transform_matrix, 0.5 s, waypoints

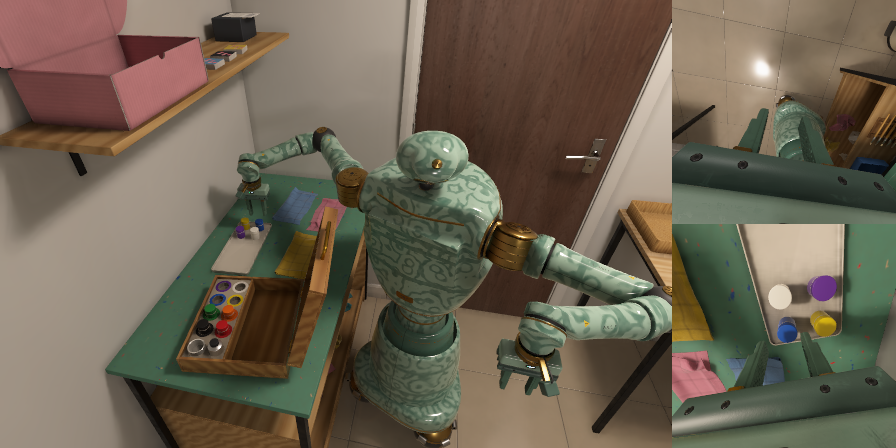R 149 -665 876, -2 0 -100, 50 -87 -1, 44. L 343 369 948, 0 0 -100, 37 -93 0, 41. Base. Camera 944 355 1750, -63 -50 -60, -61 79 -2
right matrix: 0.865 0.501 -0.016 0.149 0.501 -0.865 0.001 -0.665 -0.014 -0.009 -1.000 0.876; gripper: 0.044
left matrix: 0.931 0.365 -0.001 0.343 0.365 -0.931 -0.004 0.369 -0.002 0.003 -1.000 0.948; gripper: 0.041
base: 0.000 0.000 0.000

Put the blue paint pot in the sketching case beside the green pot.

right matrix: 0.865 0.501 -0.018 0.148 0.501 -0.865 -0.002 -0.665 -0.017 -0.008 -1.000 0.827
left matrix: 0.931 0.365 -0.002 0.344 0.365 -0.931 -0.003 0.369 -0.003 0.003 -1.000 0.947
